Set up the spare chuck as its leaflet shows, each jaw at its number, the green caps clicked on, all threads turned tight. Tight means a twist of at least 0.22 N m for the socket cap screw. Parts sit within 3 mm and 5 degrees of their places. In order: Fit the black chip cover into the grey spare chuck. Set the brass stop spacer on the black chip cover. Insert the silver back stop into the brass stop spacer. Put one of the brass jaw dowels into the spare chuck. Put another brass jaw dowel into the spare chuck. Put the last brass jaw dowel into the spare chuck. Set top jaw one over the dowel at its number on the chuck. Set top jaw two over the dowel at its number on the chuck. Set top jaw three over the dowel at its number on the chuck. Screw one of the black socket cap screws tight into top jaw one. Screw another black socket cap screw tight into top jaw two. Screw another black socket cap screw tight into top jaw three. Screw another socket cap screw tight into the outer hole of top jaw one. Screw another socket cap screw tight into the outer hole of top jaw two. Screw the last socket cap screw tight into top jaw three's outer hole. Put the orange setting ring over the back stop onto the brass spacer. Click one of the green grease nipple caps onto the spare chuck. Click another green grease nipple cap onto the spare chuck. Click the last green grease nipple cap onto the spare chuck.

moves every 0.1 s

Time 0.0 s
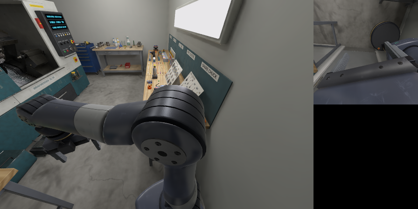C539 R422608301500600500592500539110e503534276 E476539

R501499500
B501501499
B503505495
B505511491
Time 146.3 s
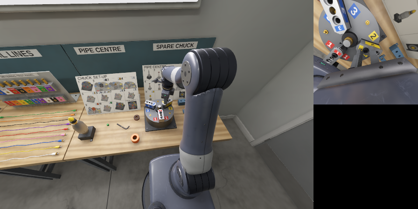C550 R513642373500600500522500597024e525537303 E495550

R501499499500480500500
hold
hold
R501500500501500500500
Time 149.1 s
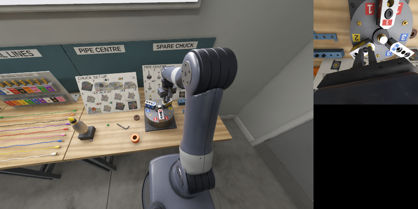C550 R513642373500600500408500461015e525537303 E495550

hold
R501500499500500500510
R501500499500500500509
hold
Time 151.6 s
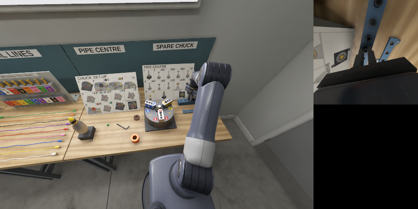C550 R566666399500600500560500420014e549560331 E495550

hold
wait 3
R500490499
R500479499500499500500
R499470499500494500500
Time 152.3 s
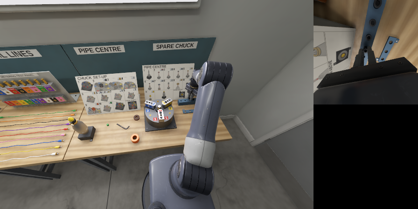C550 R566662399500600500560500420014e548558329 E495550

R496468497500485500500
R487467494500469500500
R478471491500456500500
R473474490500450500500
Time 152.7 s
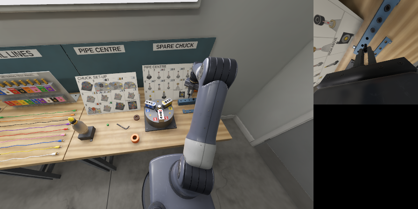C550 R562650398500600500583500444014e545551323 E495550

R470476489499448500500
R468479488499448501500
R468481488500449501500
R468482487500448501500
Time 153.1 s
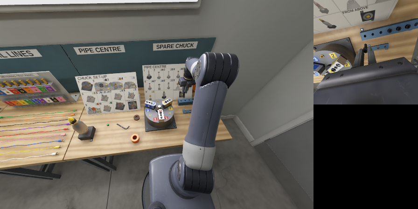C550 R549640393500600500598500519014e538545316 E495550

R468484487500449500500
R467485487500448500500
R466487486500448501500
R465488486500448501500
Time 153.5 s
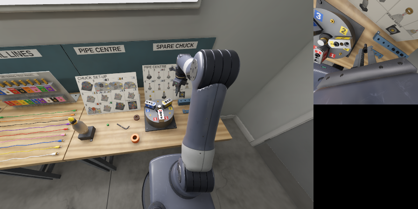C550 R532633387500600500548500588014e532540309 E495550

R466489486500449500500
R466490486500448500500
R465492486500448501500
R465493486500449501500
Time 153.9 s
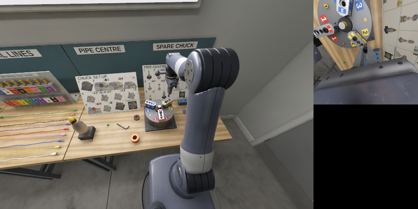C550 R517629382500600500472500596014e527537304 E495550

R464495485500448500500
R464497484500447500500
R464499484500447501500
R466501485499449501500
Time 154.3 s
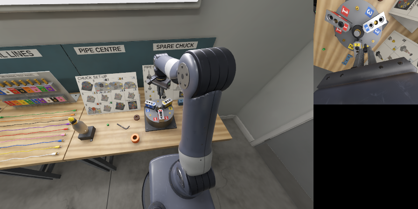C550 R501628375500600500413500549014e522536300 E495550

R467504485500449501500
R474507488500458501500
R481508491500468501500
R490505495500482500500
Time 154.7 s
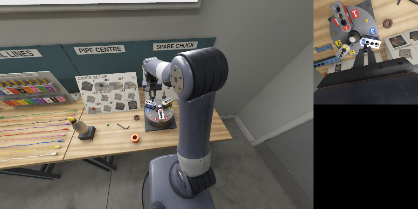C550 R489630370500600500401500487014e518536299 E495550

R498501498500494500500
hold
hold
R501502500
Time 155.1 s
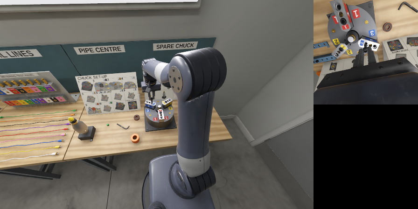C550 R488631370500600500402500482014e518536299 E495550

R500504500
R501504500
R501503500
R501506499
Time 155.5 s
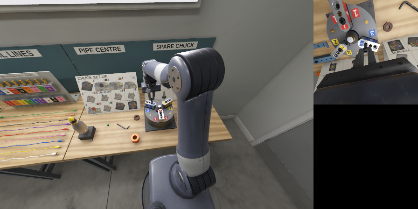C550 R488633370500600500402500482014e517536300 E495550

R501510499
R501517499
R501521499
R500517500
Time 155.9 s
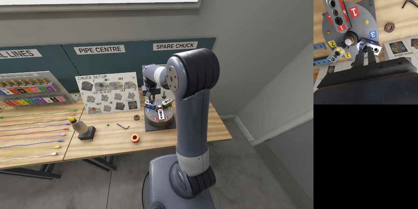C550 R488640370500600500402500482014e516538302 E495550

R500509500
R501503499
hold
hold
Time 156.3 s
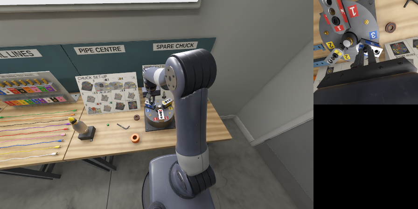C550 R488642370500600500402500482014e516539303 E495550

R501501500500525500500
R501501499500550500500
R501501499500559500500
R500501499500560500500
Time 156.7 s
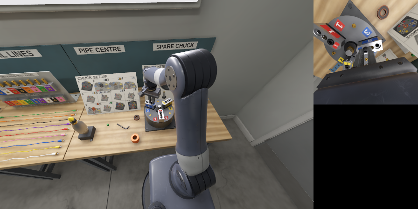C550 R488642370500600500413500549014e516538303 E495550

R500501500500560499500
R500501500500560499500
R500501500500560500500
R499501500501561500500
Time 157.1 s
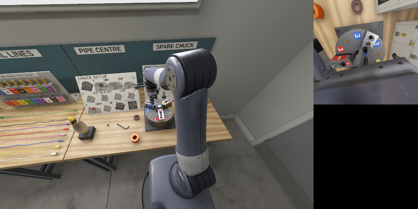C550 R488642370500600500472500596014e516539303 E495550

R499501500501562500500
R499501501500561500500
R499501501500562500500
R499501501501561500500
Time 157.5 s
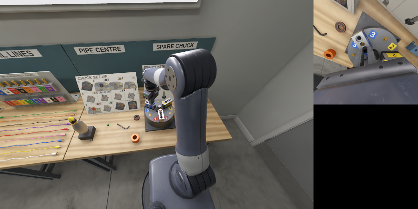C550 R488642369501600499568500574014e516539303 E495550

R499501501501560500500
R500501502501560500500
R500501502501560500500
R500501502501561500500
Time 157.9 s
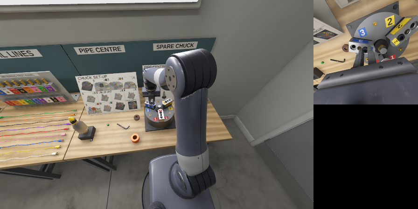C550 R488642369500600499600500494014e516538303 E495550

R500501502501561500500
R501501502501561499500
R501501502501560499500
R501500502500561499500
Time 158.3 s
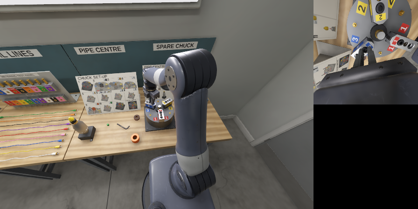C550 R488642369500600500566500425014e516538303 E495550

R502500501500561500500
R502500501501561500500
R502500501501561499500
R502500500500560499500
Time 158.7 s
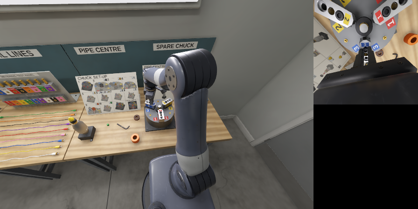C550 R488642370500600500470500404014e516538303 E495550

R502500500500561499500
R502500500500555499500
R502500499500536499500
R502500499500513500500
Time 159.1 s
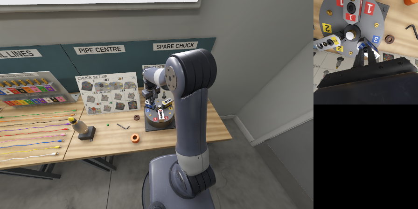C550 R488642370500600500419500442014e516538303 E495550

hold
hold
R502500499500499500510
hold
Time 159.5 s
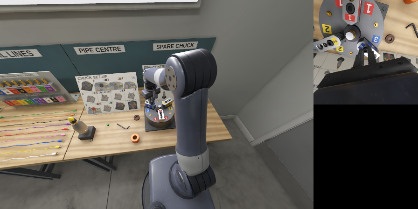C550 R488642370500600500419500442018e516538303 E495550

hold
hold
R500499499500487500500
R500499499500464500500
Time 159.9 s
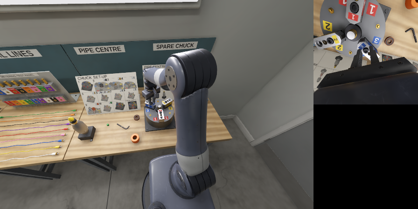C550 R488642370500600500428500430024e516538303 E495550

R501499500500448500500
R501499500500442500500
R501499499500441501500
R500499499500443501500
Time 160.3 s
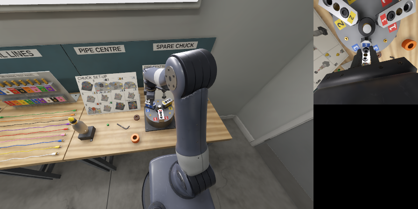C550 R488642370500600500506500400024e516538303 E495550

R501499499500442500500
R501499499500442500500
R501500499500441501500
R501500500500441501500
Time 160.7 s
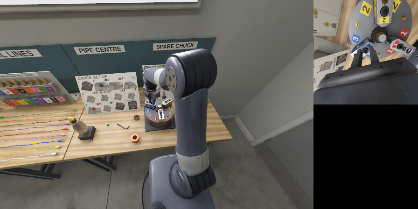C550 R488642369500600500580500440024e516538303 E495550

R501499500500442500500
R500499499500442500500
R500500499500442500500
R501500499500442500500
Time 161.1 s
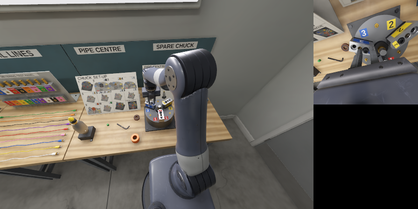C550 R488642370500600500597500523024e516538303 E495550

R501499500500442501500
R501499500500442501500
R501499499500443500500
R501499499500443500500
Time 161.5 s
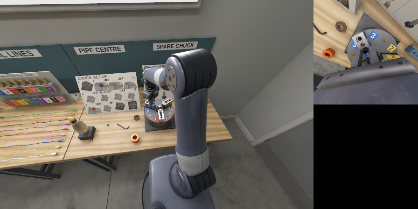C550 R488642369500600500546500589024e516538303 E495550

R501499499500441500500
R501500500500441500500
R500500499500441500500
R500499499500442501500
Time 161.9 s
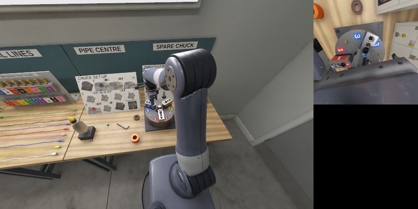C550 R488642369500600500461500592024e516538303 E495550

R501499499500441501500
R501499500500442500500
R501499500500454500476
R501499499500478500500
